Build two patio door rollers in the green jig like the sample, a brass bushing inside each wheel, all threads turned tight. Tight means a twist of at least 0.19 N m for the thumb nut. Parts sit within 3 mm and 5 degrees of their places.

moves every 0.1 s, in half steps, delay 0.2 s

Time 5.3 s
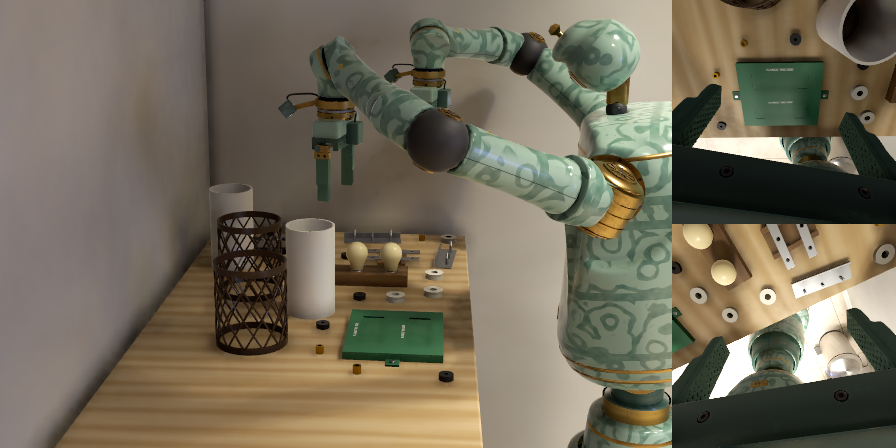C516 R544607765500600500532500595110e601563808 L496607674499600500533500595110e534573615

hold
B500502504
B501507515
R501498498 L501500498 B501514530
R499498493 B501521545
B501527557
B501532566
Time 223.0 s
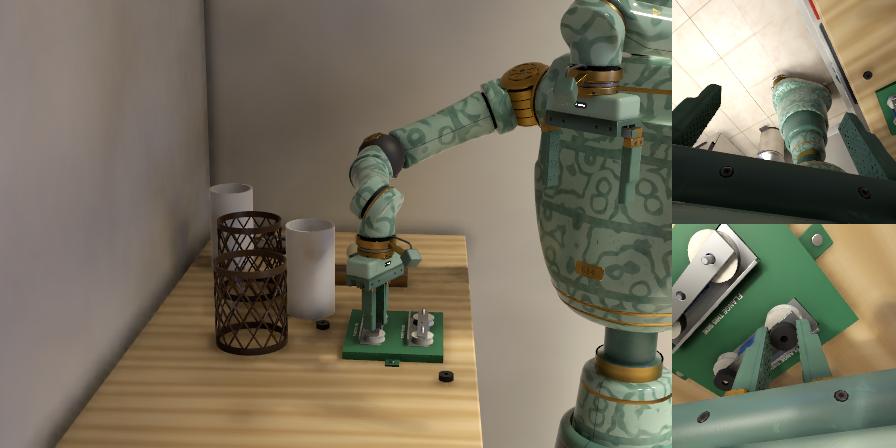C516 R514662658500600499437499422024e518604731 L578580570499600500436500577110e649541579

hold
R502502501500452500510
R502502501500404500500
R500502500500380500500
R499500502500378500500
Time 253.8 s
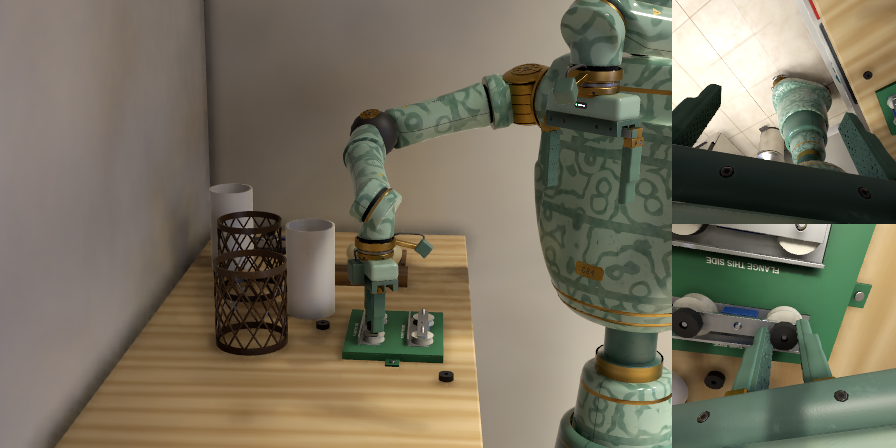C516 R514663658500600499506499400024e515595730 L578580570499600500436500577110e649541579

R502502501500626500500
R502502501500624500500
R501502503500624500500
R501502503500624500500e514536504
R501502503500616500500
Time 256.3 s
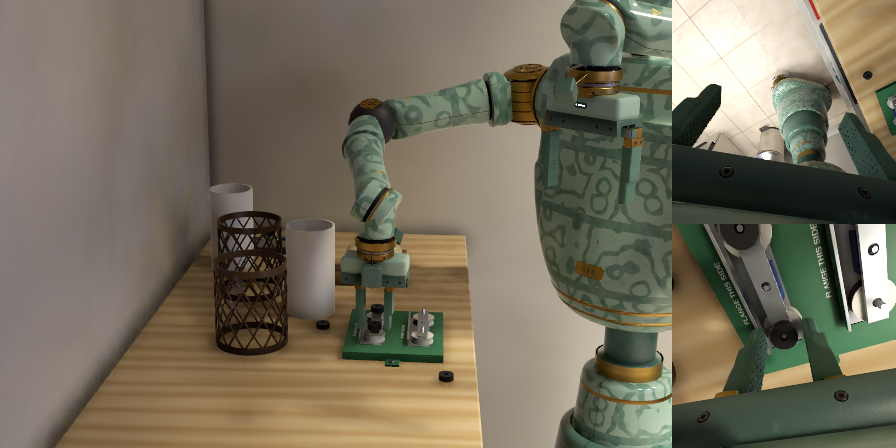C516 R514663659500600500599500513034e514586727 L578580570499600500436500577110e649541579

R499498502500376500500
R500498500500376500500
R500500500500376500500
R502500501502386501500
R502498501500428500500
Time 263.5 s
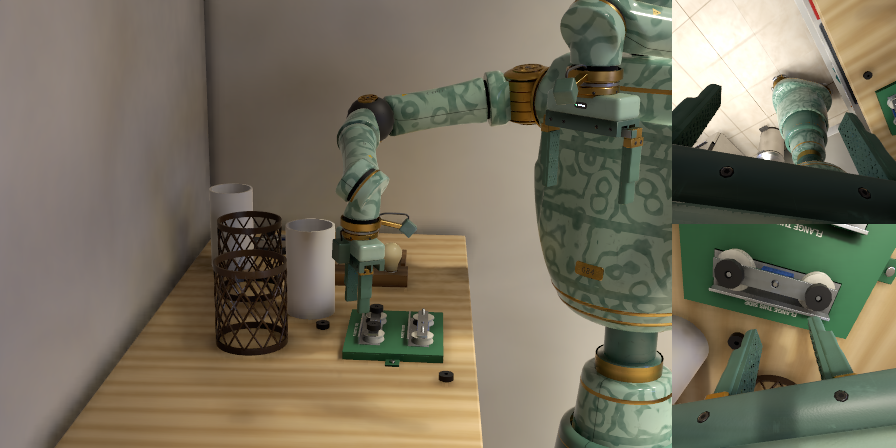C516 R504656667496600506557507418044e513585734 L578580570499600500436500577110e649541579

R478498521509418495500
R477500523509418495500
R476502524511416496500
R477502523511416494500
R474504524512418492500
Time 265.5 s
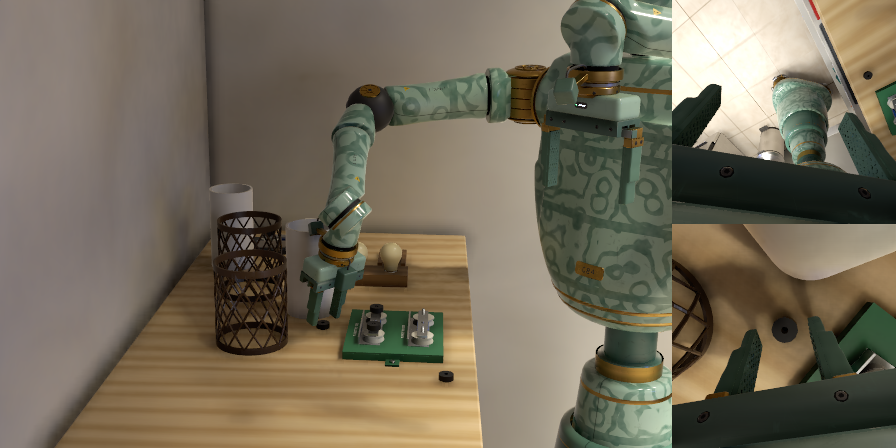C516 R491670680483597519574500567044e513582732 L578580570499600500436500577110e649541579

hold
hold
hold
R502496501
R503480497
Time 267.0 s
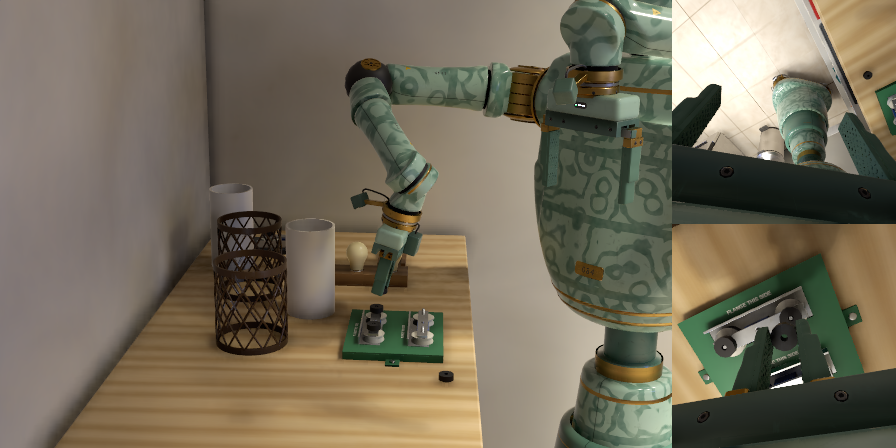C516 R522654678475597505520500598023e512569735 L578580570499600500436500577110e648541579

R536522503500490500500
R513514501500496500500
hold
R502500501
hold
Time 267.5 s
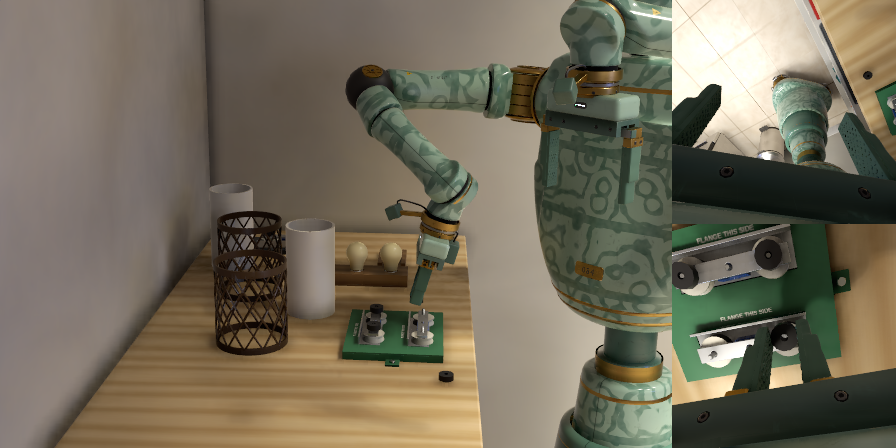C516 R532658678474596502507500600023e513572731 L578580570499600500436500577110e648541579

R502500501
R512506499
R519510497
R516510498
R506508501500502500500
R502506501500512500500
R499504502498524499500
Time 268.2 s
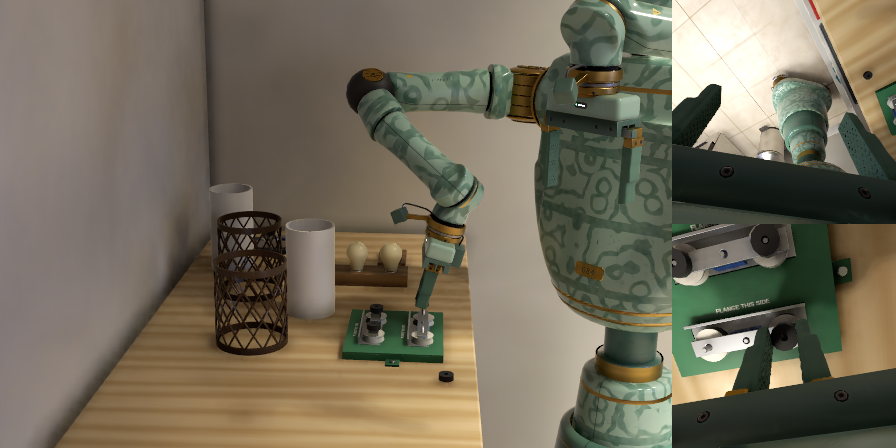C516 R535660678474596502507500600023e513573729 L578580569499600500436500577110e649541579

R502504501498530499500
R501506503500532500500
R499504502500530500500
R499504502500532500500
R501502503500532500500
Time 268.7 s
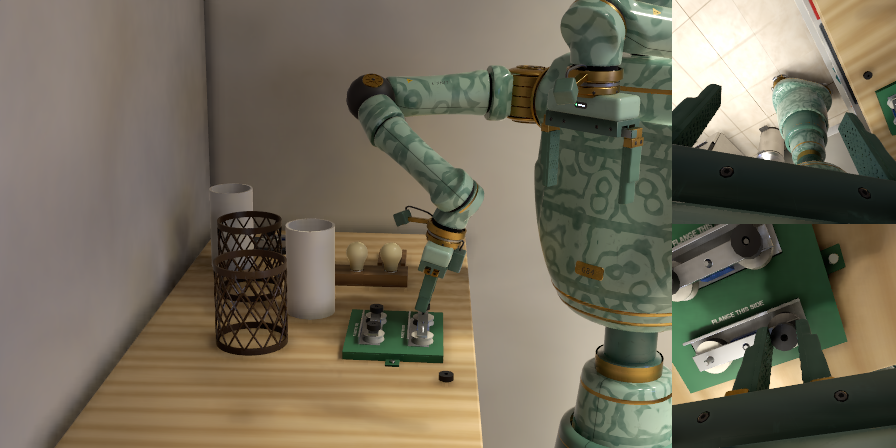C516 R535662678476597508532500595023e513576727 L578580569499600500436500577110e649541579

R499502502499528502500
R499502502500518500500
hold
hold
R499502502500500500515
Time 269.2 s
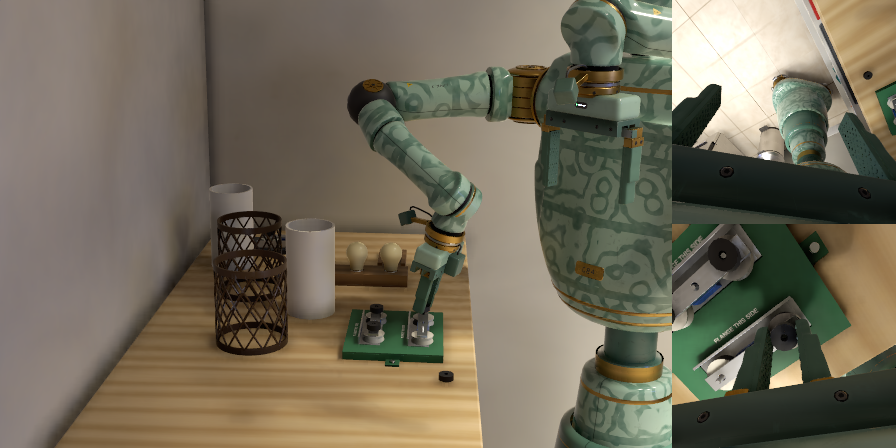C516 R535662678478597513550500586023e513578727 L578580570499600500436500577110e649541579

R499500502498500499500
R502502501492500488500
R504500500486498476500
R504502500483500469500
R503502499482500470500
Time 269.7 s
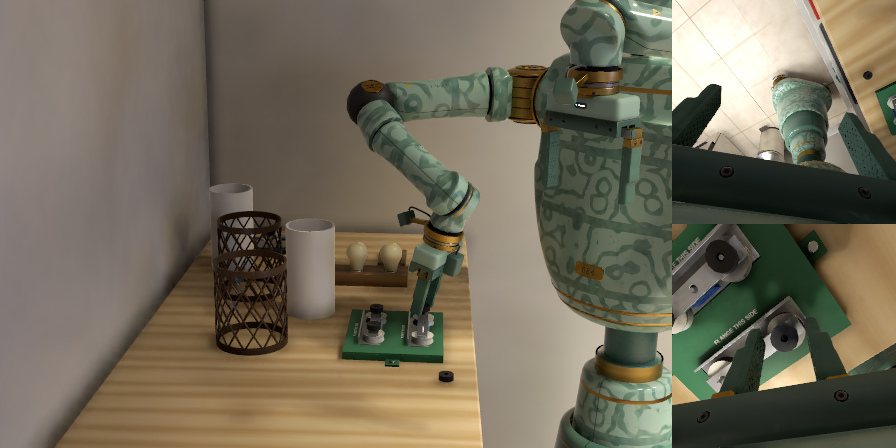C516 R536662678483598510550500586038e512579732 L578580569499600500436500577110e649541579

R501500498488500482500
hold
hold
R502500501
hold
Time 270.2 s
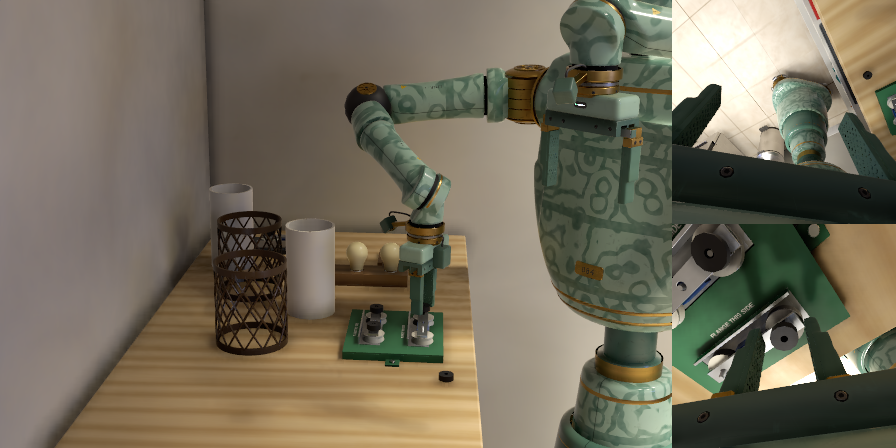C516 R536662678500600500550500587038e512582741 L578580570499600500436500577110e649541579

hold
R502500501
R502500501
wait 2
R501502503500456500496
R502502501500412500500
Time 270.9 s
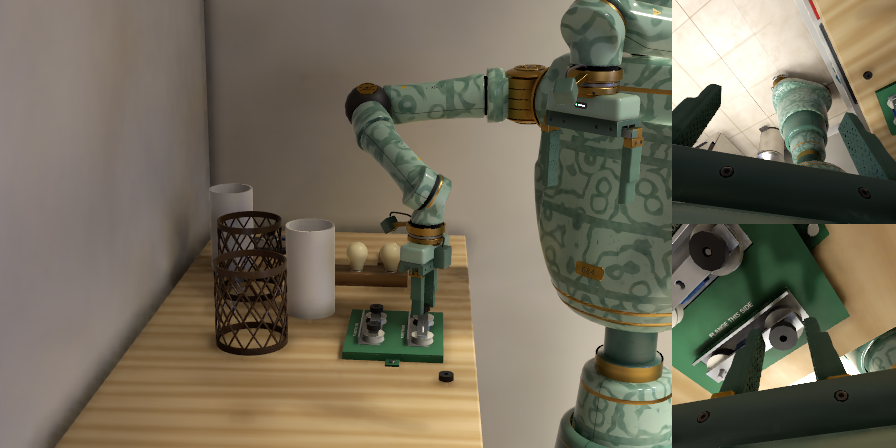C516 R536663678500600500550500587038e512582741 L578580570499600500436500577110e649541579

R500502500500390500500
R500502500501388498500
R500500500500388500500
R500498500500390500500
R500498500500388500500
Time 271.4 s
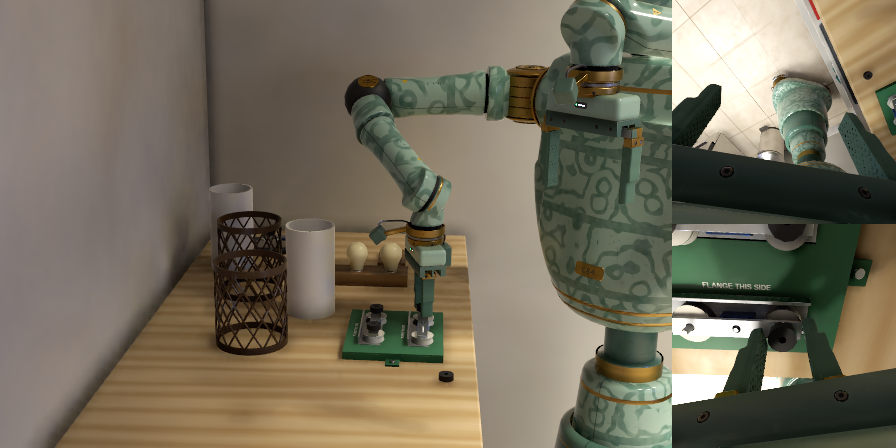C516 R536664678500600500463500593034e512576738 L578580570499600500436500577110e649541579

R500500500500388500500
R500500500500390500500
R500498500500396500500
R502498501500434500500
hold
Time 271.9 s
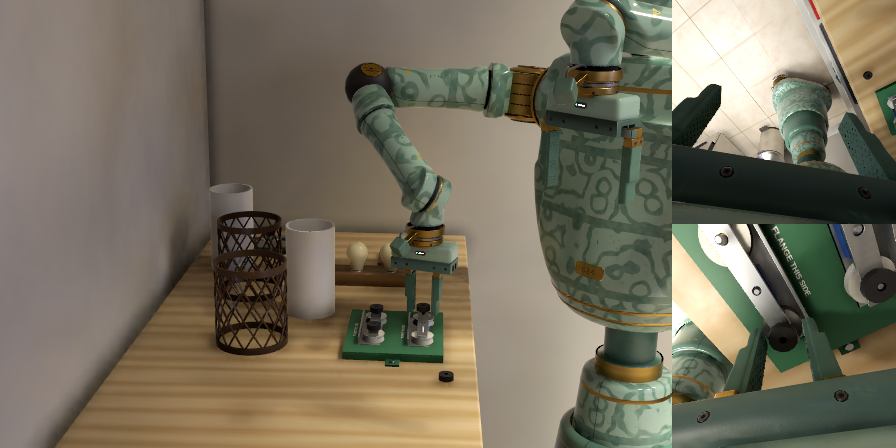C516 R536664678500600499402500521034e512570734 L578580570499600500436500577110e649541579

R502500501502496501500
hold
hold
R500498500500550500483
R500500500498600499500
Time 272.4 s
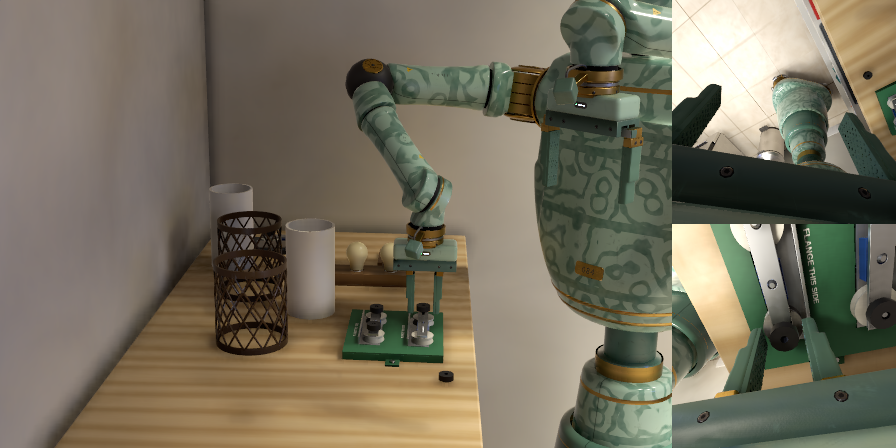C516 R536664678500600500400500509034e513569733 L578580570499600500436500577110e649541579

R499500502498622499500
R499502502500622500500
R499502502500622500500
R499502502500622500504
R499502502500622500500
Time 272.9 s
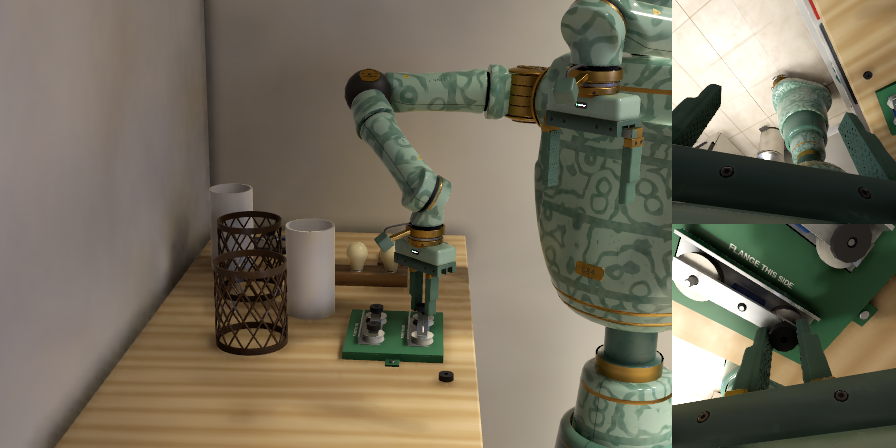C516 R536663678500600500464500593024e512576738 L578580569499600500436500577110e649541579

R499502502500622500500
R499502502500622500500
R501502503500622500500
R501502503500624500500
R501502503500618500500
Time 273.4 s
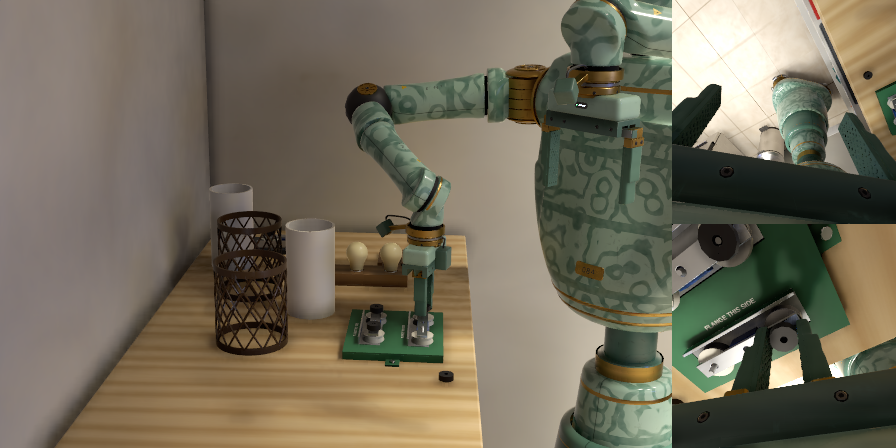C516 R536664678500600500558500582024e512583741 L578580569499600500436500577110e649541579

R501502503500590500500
R501502503500560500500
R501502503500544500500
R501502503500540500500
R501502503500540500500
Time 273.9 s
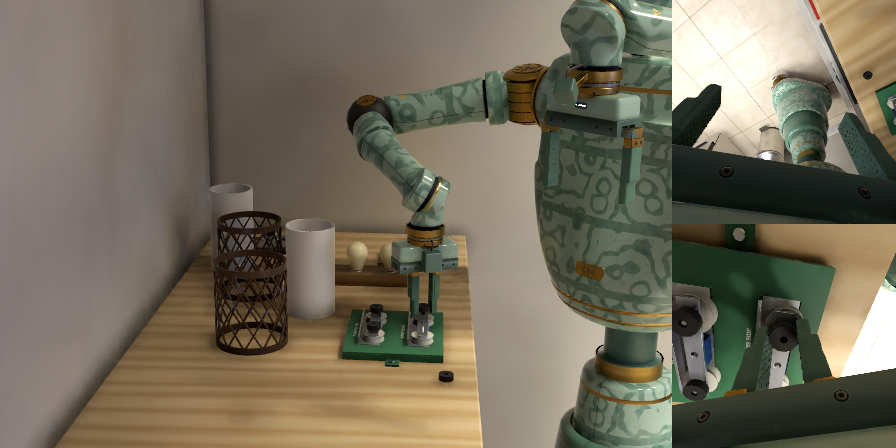C516 R536664678500600500598500518024e513589744 L578580569499600500436500577110e649541579

R501502503500546500500
R501502503502572501500
R501502503502602501500
R501502503500618500500
R501502503500622500500
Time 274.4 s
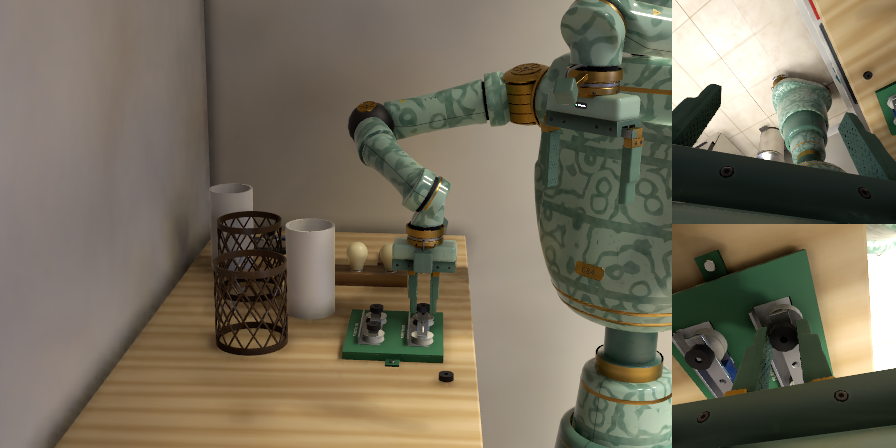C516 R536664678500600500589500454024e514593745 L578580570499600500436500577110e649541579

R501502503500622500500
R503502503500622500500
R503502503500624500500
R503502503500622500500
R503502503500622500500
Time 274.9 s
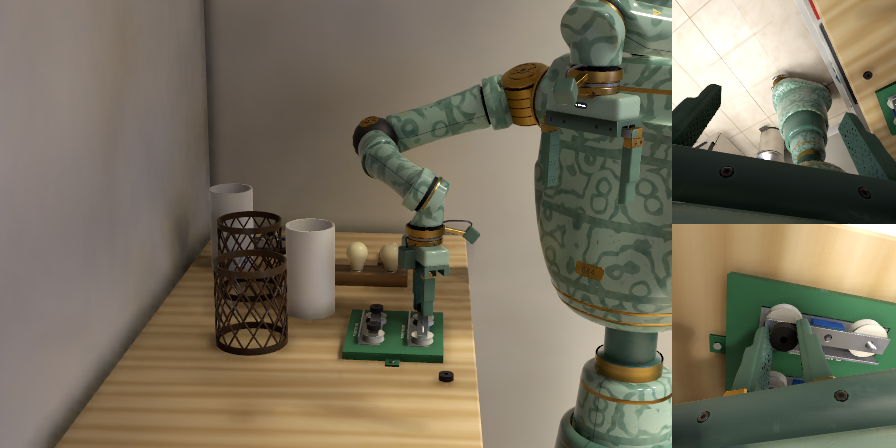C516 R536664678500600500510500401024e517601747 L578580569499600500436500577110e649541579

R501502503500622500500e512528503
R501502503501622498500
R501502503500622500500e508516501
R501504503500622500500
R501502503500614500500
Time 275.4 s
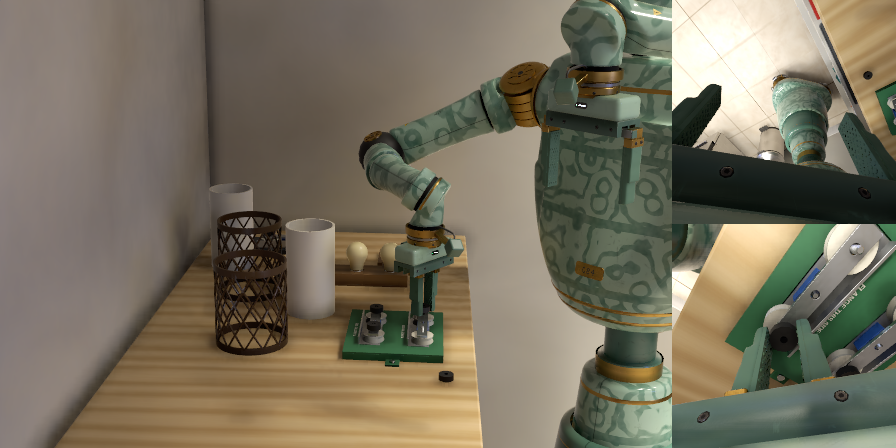C516 R536664678500600499416500446024e520608749 L578580569499600500436500577110e649541579

R501502503500574500500
R501502503500520500510
R501502503500456500500
R502500501500406500500
R500496500500382500500
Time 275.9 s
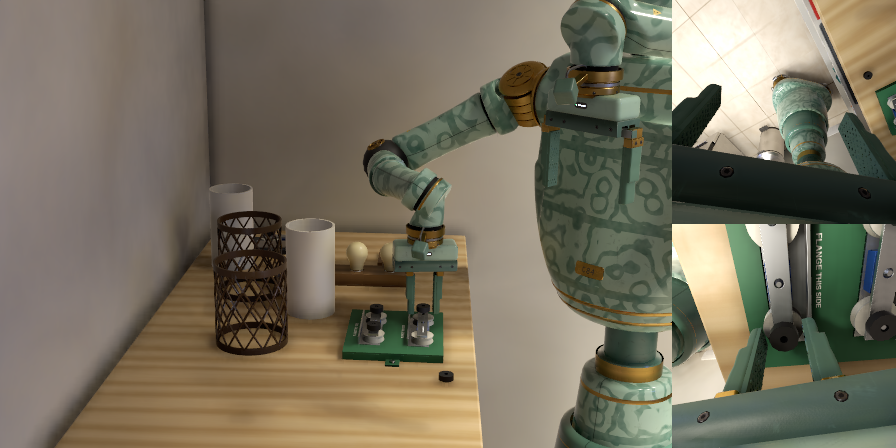C516 R536664678500600500403500475034e521610749 L578580570499600500436500577110e649541579

R501496498500378500500
R500498500500378500500
R500498500500378500500
R500498500500378500500
R502498501500378500500
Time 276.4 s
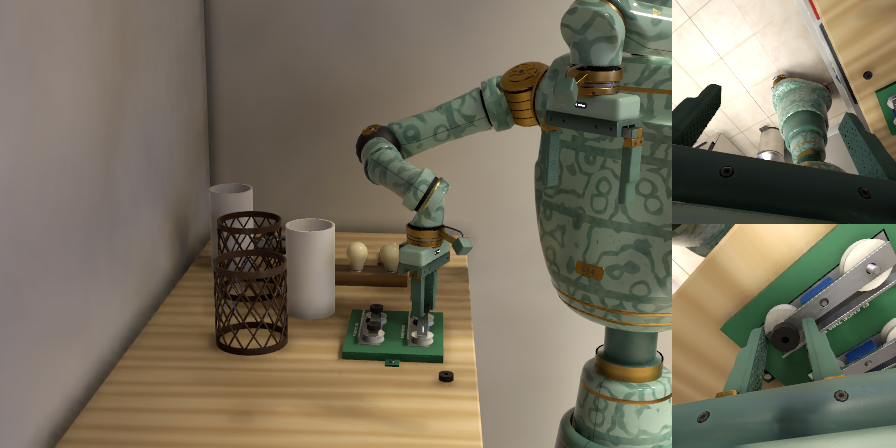C516 R536664678500600500478500402034e517602748 L578580570499600500436500577110e649541579

R502500501500378500500
R500498500500378500500
R500498500500378500500
R500498500500378500500e490464489
R500500500500378500500
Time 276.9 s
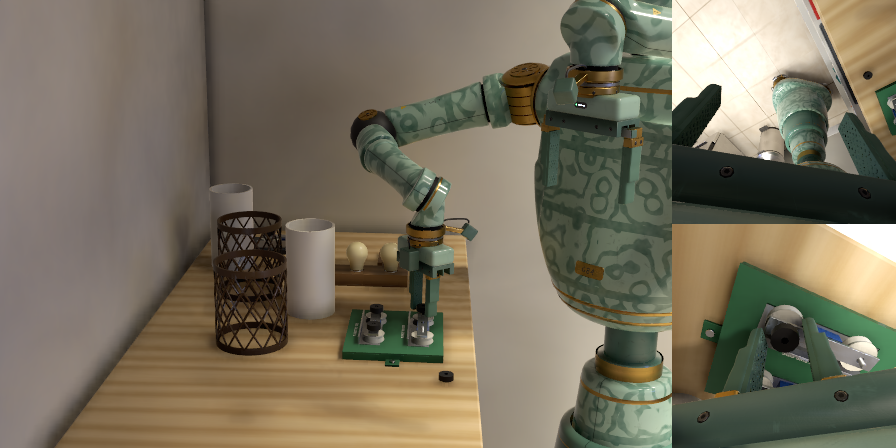C516 R536664678500600500569500428034e515594745 L578580570499600500436500577110e649541579

R500498500500378500500
R502498501501378498500
R502498501501378498500
R500500500500378500500
R500500500500376500500
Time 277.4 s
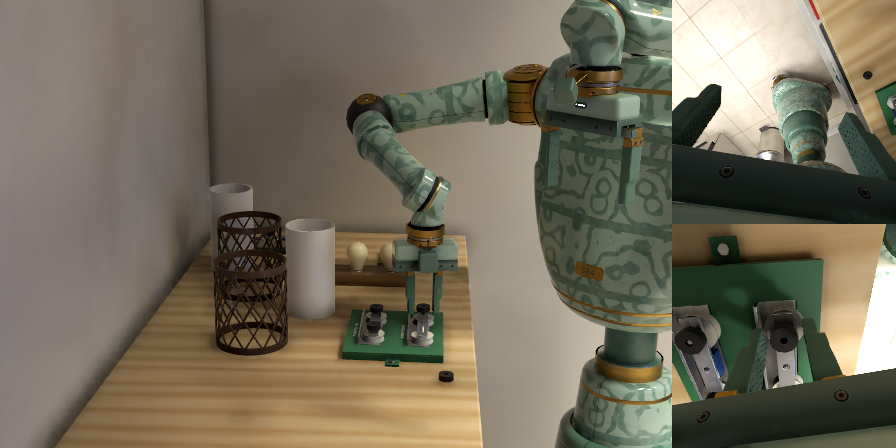C516 R536664678500600500592500539034e513586742 L578580570499600500436500577110e649541579

R502500501500378500500
R502498501500378500500
R502498501500378500500
R500498500501378498500
R500498500500378500500
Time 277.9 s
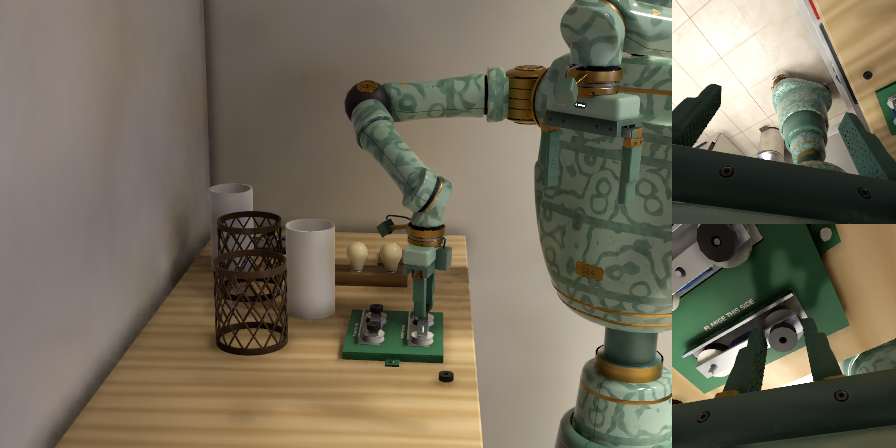C516 R536664678500600500517500598034e512579739 L578580570499600500436500577110e648541579

R500498500500378500500
R502498501500378500500
R500500500500376500500
R500500500500378500500
R499498502502388501500
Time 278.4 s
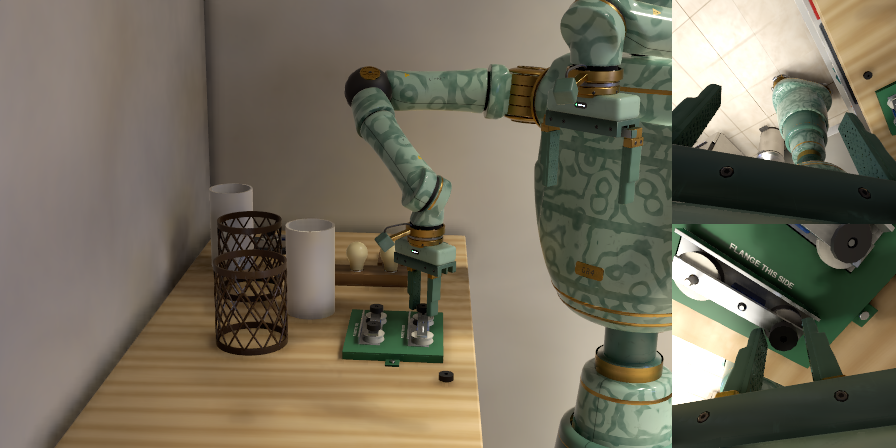C516 R536664678500600499420500560034e512571735 L578580570499600500436500577110e648541579

R499498502502428501500
R502498501500472500500
hold
R500500500500500500500
R500500500
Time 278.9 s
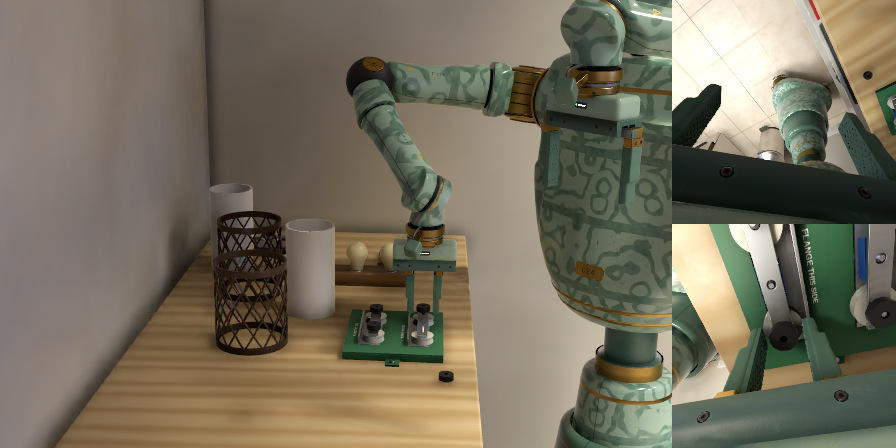C516 R536663678500600500400500510034e513568733 L578580570499600500436500577110e648541579

R502500501500508500483
R502500501500550500500
R500500500500594500500
R500500500500618500500
R500502500500620500500
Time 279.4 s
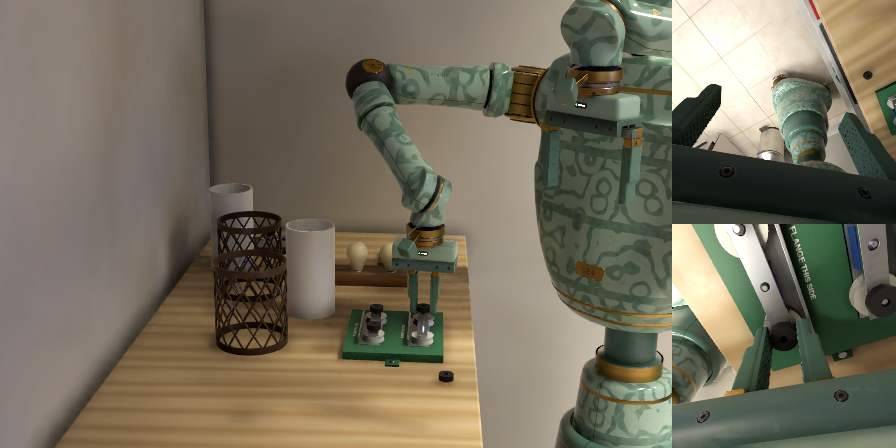C516 R536664678500600500414500552024e512570734 L578580570499600500436500577110e649541579

R499502502500622500500
R499502502500622500504e500524515
R499502502500622500500
R499502502500622500500
R499502502500622500500
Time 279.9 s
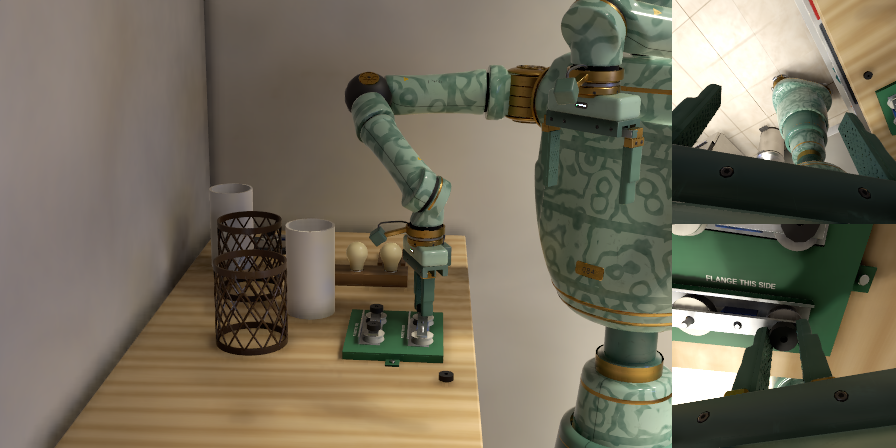C516 R536664678500600500496500600024e512577738 L578580569499600500436500577110e649540579

R499502502500618500500
R499502502500590500500
R501502503500560500500
R501502503502544501500
R501502503502542501500
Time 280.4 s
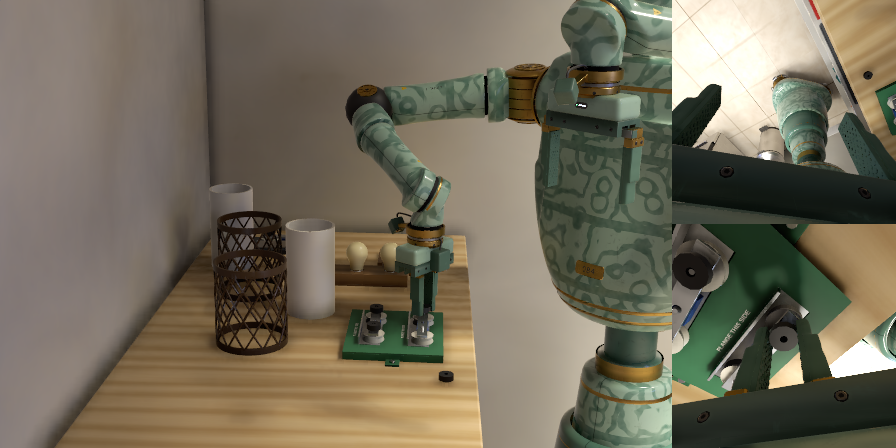C516 R536664678500600499574500567024e513583741 L578580570499600500436500577110e649541579

R501502503500540500500
R501502503500544500500
R501502503500572500500
R501502503500602500500
R501502503500618500500
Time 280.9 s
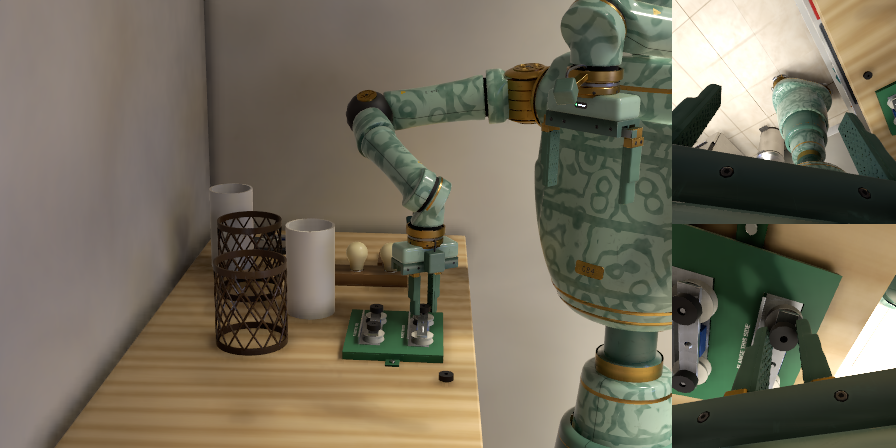C516 R536664678500600500598500518024e513586743 L578580569499600500436500577110e649541579

R501502503500622500500
R501502503500624500500
R501502503500622500500e505526509
R501502503500622500500
R501502503500622500500
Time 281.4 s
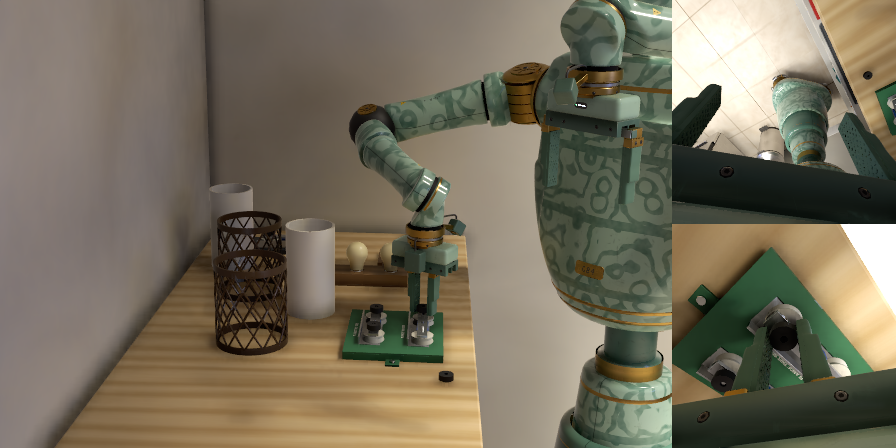C516 R536664678500600500569500428024e515594745 L578580570499600500436500577110e649541579

R503502503500622500500
R503502503500622500500
R503502503500624500500
R504502502500622500500
R502502501500622500500
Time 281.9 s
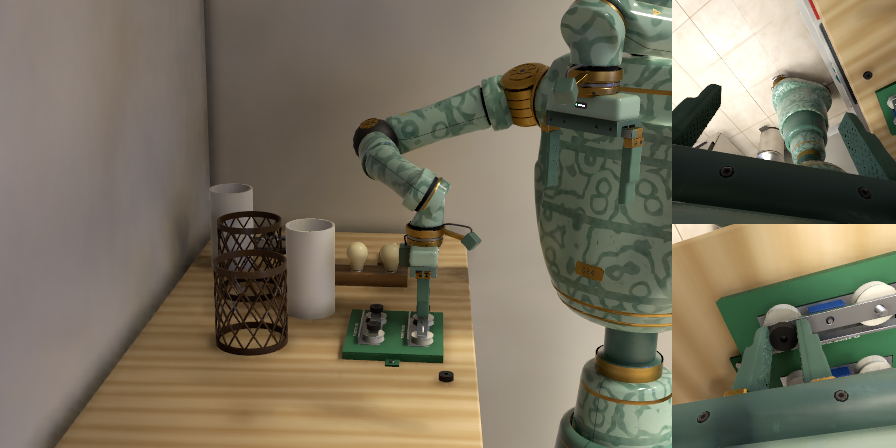C516 R536664678500600500457500410024e517602748 L578580569499600500436500577110e649541579

R502502501500622500500
R502504501500622500500
R502504501500614500500
R502502501500574500500
R502502501500520500510
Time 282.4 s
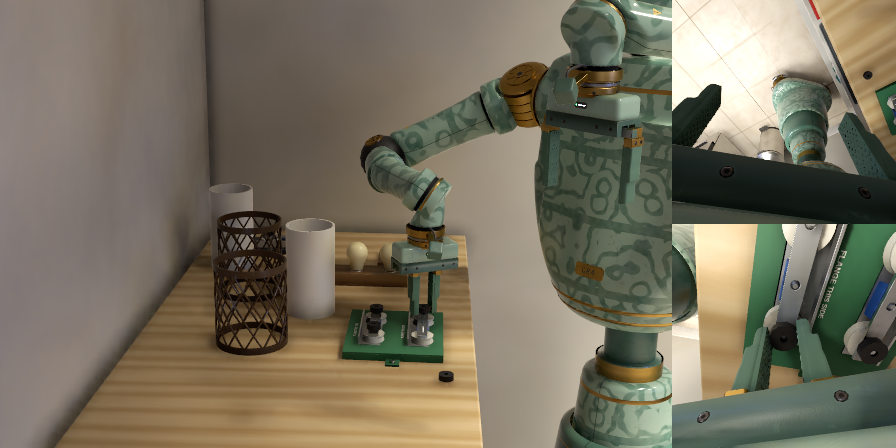C516 R536664678500600500401500485024e521610749 L578580570499600500436500577110e648541579

R502502501500454500500
R502500501498406499500
R500496500498382499500
R500496500500378500500
R500496500500378500500
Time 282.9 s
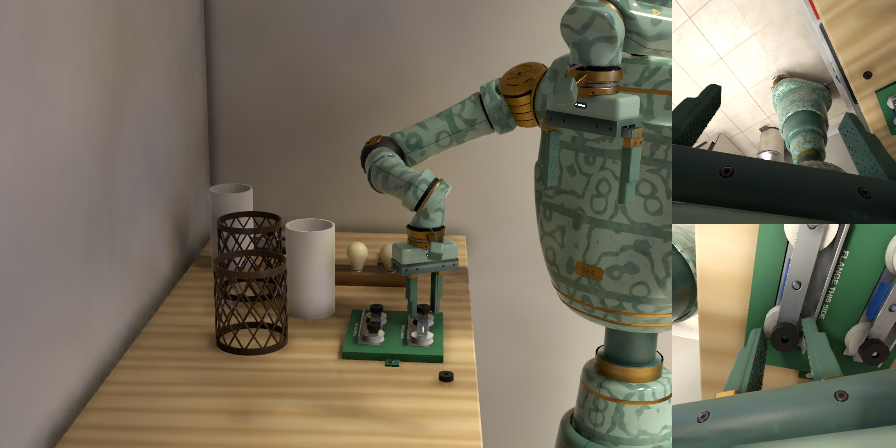C516 R536664678500600500423500437034e519607749 L578580570499600500436500577110e648541579

R502498501500378500500e484460491
R502498501500378500500
R500498500500378500500
R500500500500378500500
R500500500500378500500
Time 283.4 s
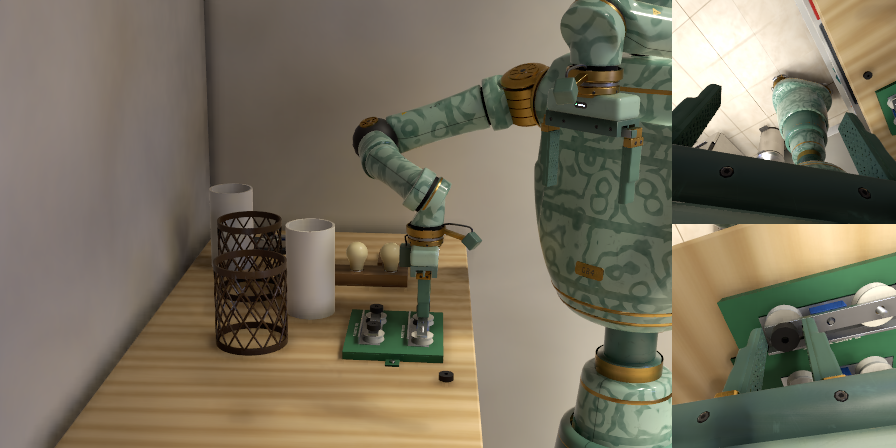C516 R536664678500600500511500401034e516598747 L578580570499600500436500577110e649541579

R500498500500376500500
R502498501500378500500
R502500501500380500500
R500500500500380500500
R500498500500378500500
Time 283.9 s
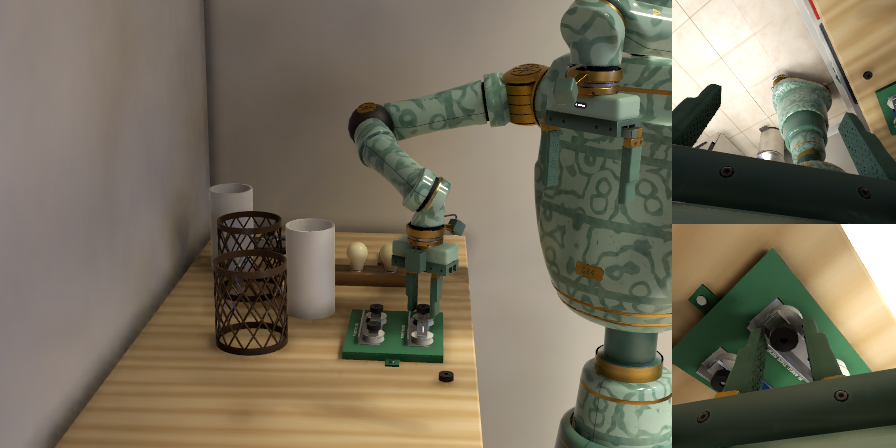C516 R536664678500600500594500465034e514591744 L578580570499600500436500577110e648541579

R502498501500378500500
R502498501500378500500
R500498500500378500500
R500498500500378500500
R499500502502378501500
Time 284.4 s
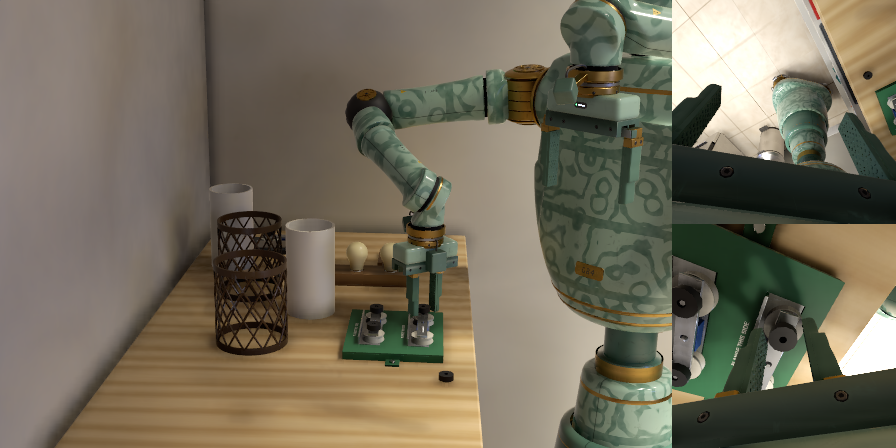C516 R536664678500600499566501575034e512583742 L578580570499600500436500577110e648541579

R502500501502378501500
R500498500501378498500
R500498500501378498500e500462480
R500498500500376500500
R500498500500378500500
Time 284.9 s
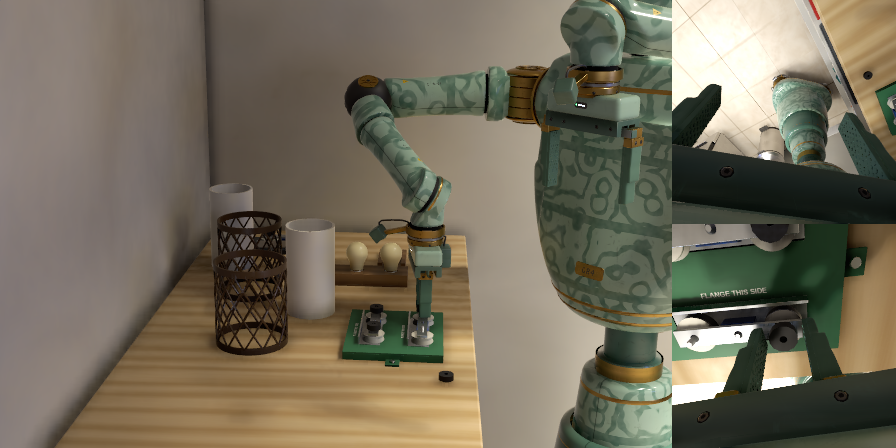C516 R536664678500600500463500593034e512575737 L578580570499600500436500577110e649541579

R502500501500378500500
R500500500500378500500
R500498500500386500500
R502498501500426500500
hold
